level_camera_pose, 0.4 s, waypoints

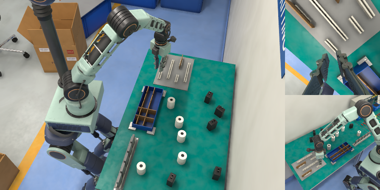R 89 1112 1076, 0 100 0, 73 0 -68, 22. Base. Camera 2000, 0 79 62, 100 0 0
R522778519500600500573500432022 B500500500

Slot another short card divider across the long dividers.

R532779549500600501596501473022
